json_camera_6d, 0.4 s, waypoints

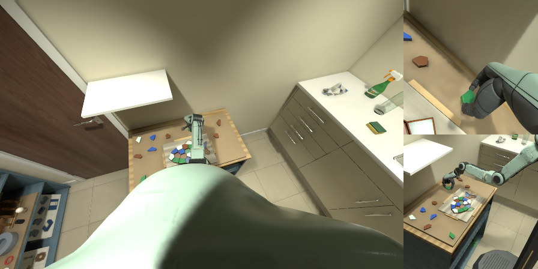R -97 -55 1091, 2 54 84, -42 -76 49, 23, tips 19 26 149, 20 85 150, 8 53 79, -13 50 71. Base. Camera 986, 0 -53 -85
{"arm": {"position": [-0.097, -0.055, 1.091], "rotation": [-0.908, 0.360, -0.213, -0.418, -0.762, 0.495], "gripper": 0.023, "thumb": [0.019, 0.026, 0.149], "index": [0.020, 0.085, 0.150], "middle": [0.008, 0.053, 0.079], "ring": [-0.013, 0.050, 0.071]}, "base": [0.000, 0.000, 0.000]}

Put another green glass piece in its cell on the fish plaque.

{"arm": {"position": [-0.102, -0.013, 1.061], "rotation": [-0.548, 0.711, -0.441, -0.834, -0.422, 0.356], "gripper": 0.009, "thumb": [0.020, 0.034, 0.147], "index": [0.021, 0.077, 0.149], "middle": [0.008, 0.054, 0.076], "ring": [-0.013, 0.051, 0.068]}, "base": [0.000, 0.000, 0.000]}
